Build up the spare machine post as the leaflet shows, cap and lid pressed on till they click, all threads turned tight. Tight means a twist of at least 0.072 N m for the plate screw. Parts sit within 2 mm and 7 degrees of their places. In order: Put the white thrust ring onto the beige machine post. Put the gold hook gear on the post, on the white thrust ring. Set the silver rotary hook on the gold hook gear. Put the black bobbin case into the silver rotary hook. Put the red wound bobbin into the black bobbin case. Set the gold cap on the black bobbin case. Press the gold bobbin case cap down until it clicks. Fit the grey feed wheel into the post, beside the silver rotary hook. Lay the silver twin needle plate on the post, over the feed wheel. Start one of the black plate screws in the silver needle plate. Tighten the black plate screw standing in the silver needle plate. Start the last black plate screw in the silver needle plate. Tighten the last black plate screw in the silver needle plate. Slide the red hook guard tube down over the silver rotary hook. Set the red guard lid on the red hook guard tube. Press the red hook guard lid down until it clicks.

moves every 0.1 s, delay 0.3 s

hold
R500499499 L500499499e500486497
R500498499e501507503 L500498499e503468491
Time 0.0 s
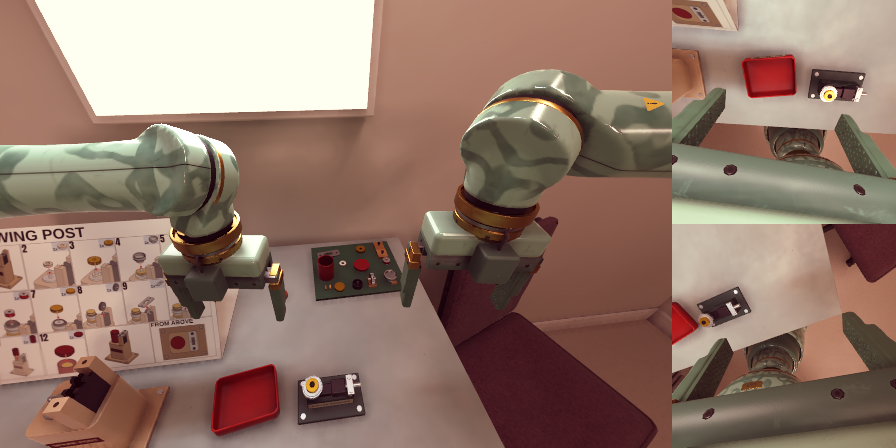C536 R538570306500600499600500496110e607514284 L466579309500600499600500496110e394526296

Re501510504 Le505461489
Le503472491
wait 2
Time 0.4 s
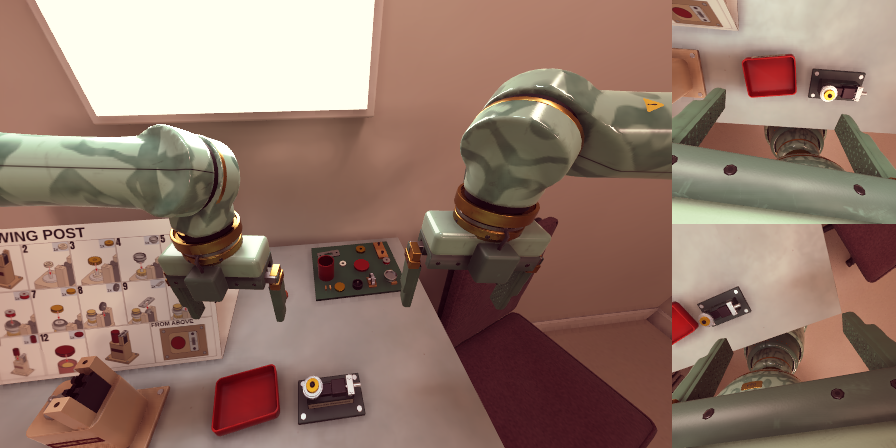C536 R538569306500600499600500496110e608516285 L466579309500600499600500496110e395516293

hold
L500499500
hold
hold
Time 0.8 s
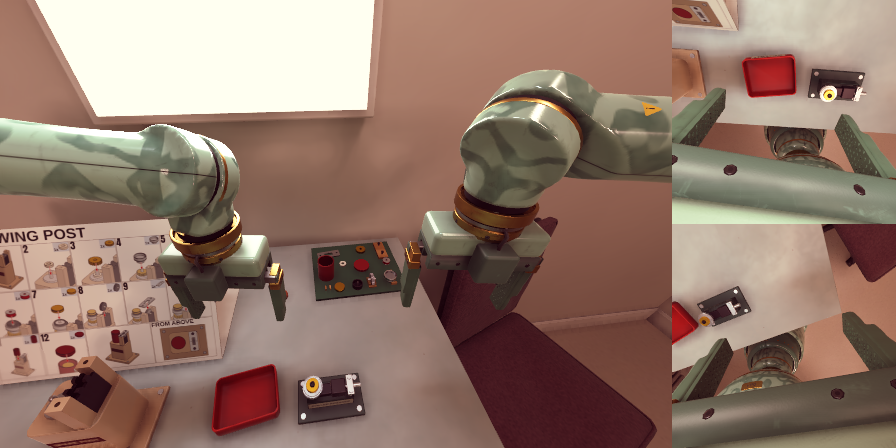C536 R538570306500600499600500496110e608516285 L466579310500600499600500496110e396513292

hold
B500500502
B501500509
B502501520
B503502533
B504502544
R499499500 B505503554
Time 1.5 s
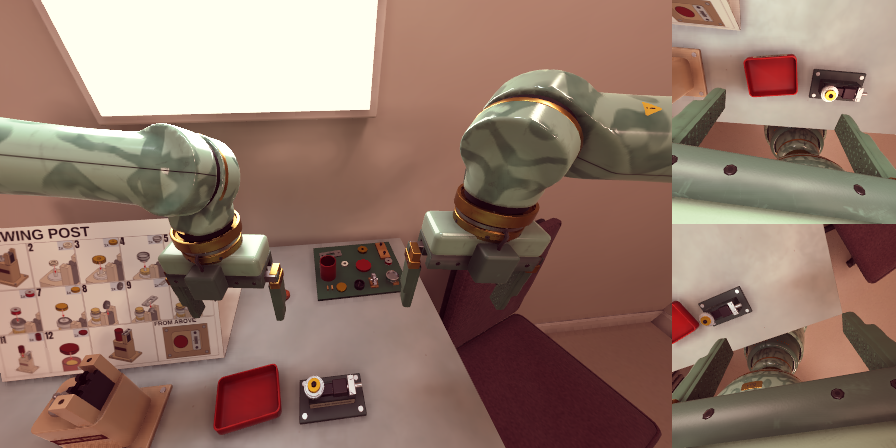C536 R538570306500600499600500496110e608516285 L465579310500600499600500496110e396513293

B506503563
B507504570
B507504576
B507504579
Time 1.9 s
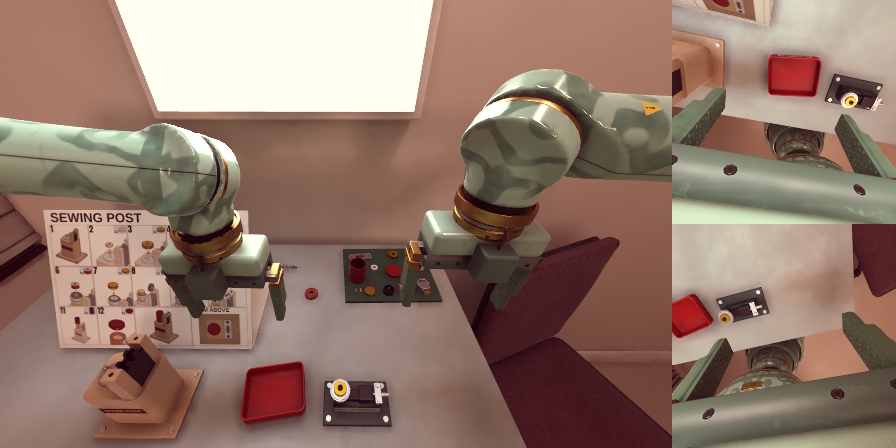C536 R538570306500600499600500496110e607516285 L465579310500600499600500496110e396513292

B508504582
B508504582
B508504581
B507504578
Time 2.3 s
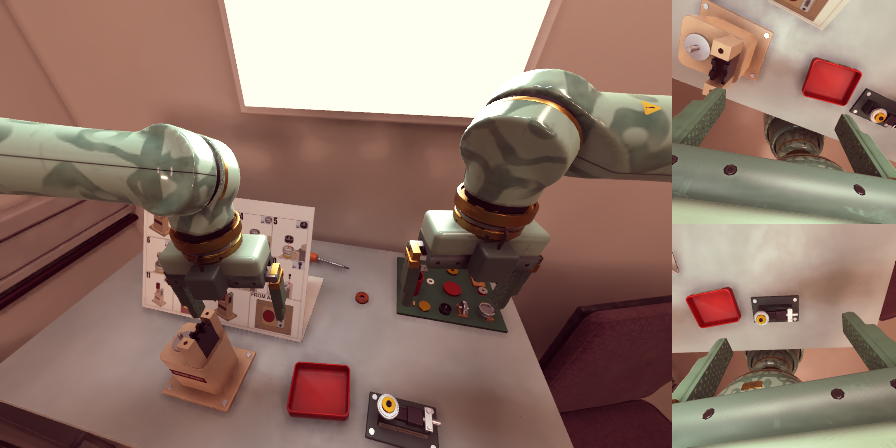C536 R538570306500600499600500496110e608516285 L466579310500600499600500496110e396513293

B507504573
B506504566
B506503559
B505503550
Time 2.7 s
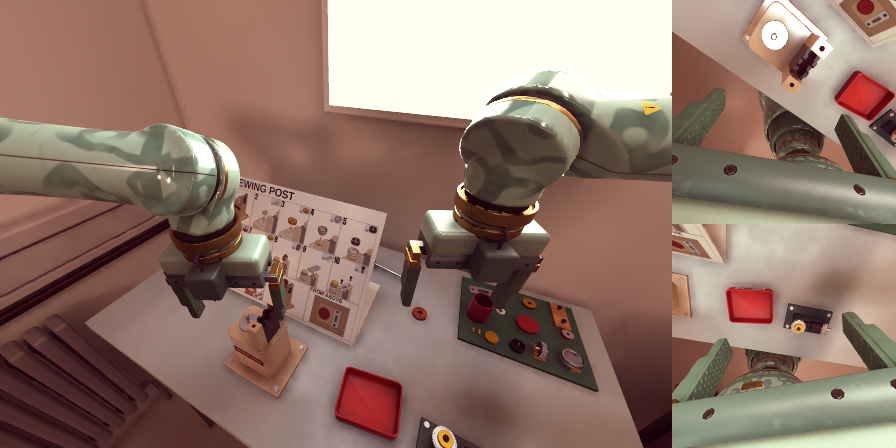C536 R538570306500600499600500496110e610516282 L466579309500600499600500496110e398513295

B504502539
B502501527
B501500515
hold
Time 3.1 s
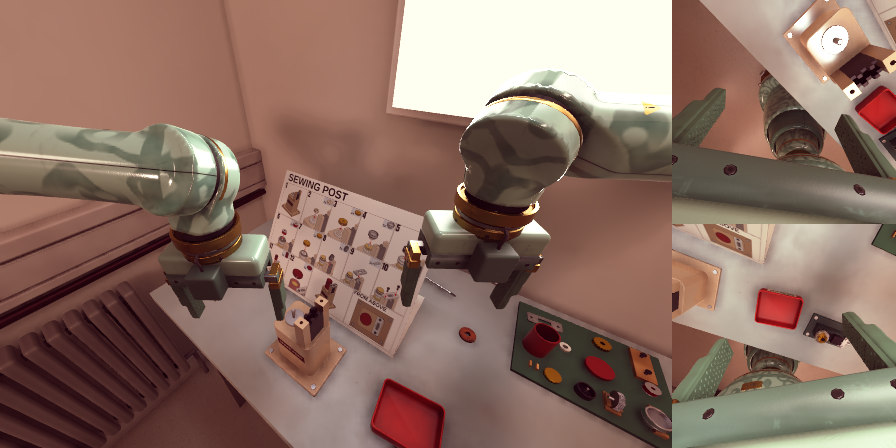C536 R538570306500600499600500496110e608516285 L466579309500600499600500496110e396513292

hold
hold
hold
R516500496500504500500 L498499504502507497500
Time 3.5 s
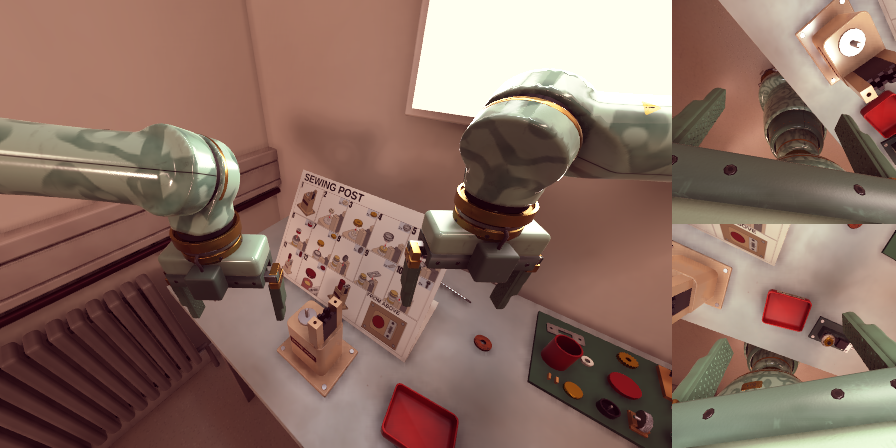C536 R538570306500600499600500496110e608516285 L466579310500600499600500496110e396513292

R534501492500508500500 L497498509504514495500
R548502488500512500500 L497497511505518494500
R554502487500513500500 L497497511505518493500
R557502486500514500500 L496497511505518493500
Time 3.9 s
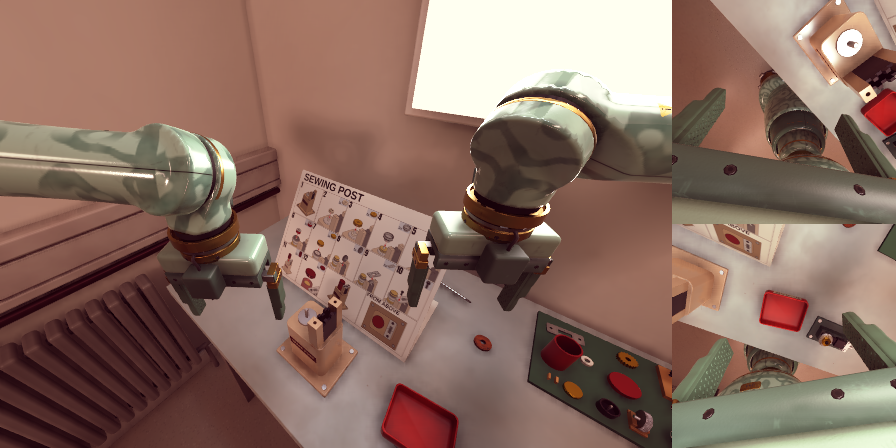C536 R545570305500600499600500491110e613517280 L465579311504600502599496486110e393516291

R557502486500514499500 L496497511505517493500
R557502486500514499500 L496497511505517494500
R557502487500514499500 L496498511505517494500
R557502487499515499500 L497498511505518494500
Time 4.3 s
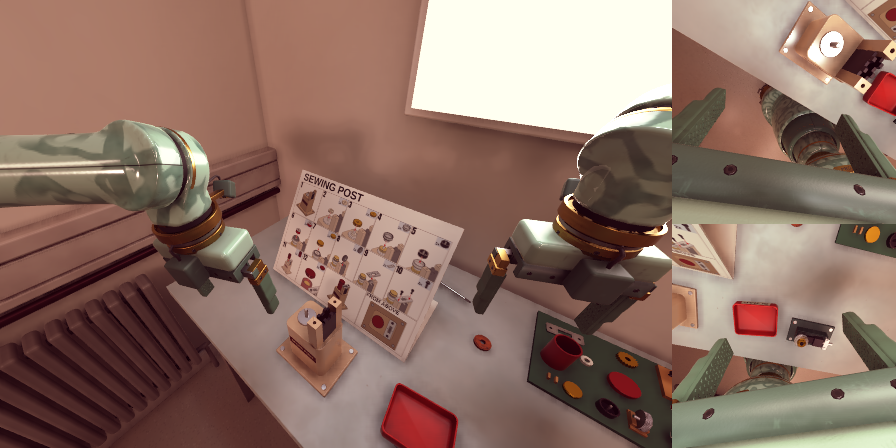C536 R567571300499600500596501472110e629524261 L463578316515599506591488461110e387523289

R557502487499515499500 L496497511504518493500
R557502487500514499500 L496497510504517493500
R556502487500514499500 L496497510505517493500
R549501488500512499500 L496497510505518494500
